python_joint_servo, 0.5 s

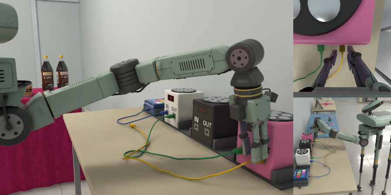R joints 17 108 87 68 85 95 -64, 639 -504 83, 18 -7 -98, -37 -93 0, 30. Torso joints 528. Base. Camera 8 -753 340, 70 69 -18, 71 -71 0
arm.servo_j([0.300, 1.879, 1.514, 1.186, 1.478, 1.653, -1.116])
arm.gripper.move(0.030)
torso.move(0.528)
base.move(0.000, 0.000, 0.000)

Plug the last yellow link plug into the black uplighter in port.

arm.servo_j([0.091, 1.979, 1.433, 1.485, 1.361, 1.735, -1.591])
